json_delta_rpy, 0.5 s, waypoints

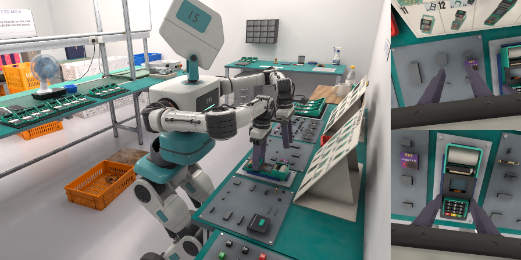R 382 -8 793, -1 0 -100, -1 -100 0, 68. L 459 162 830, 17 0 -98, -1 -100 0, 52. Base. Camera 659 -983 1361, -47 79 -39, 87 50 -3

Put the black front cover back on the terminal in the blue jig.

{"right": {"position": {"x": -0.1, "y": 0.1, "z": -0.2}, "rotation": {"roll": -0.4, "pitch": -0.4, "yaw": 0.0}, "grip": 0.62}, "left": {"position": {"x": -0.2, "y": 0.0, "z": -0.2}, "rotation": {"roll": 0.1, "pitch": -0.1, "yaw": 0.0}}}
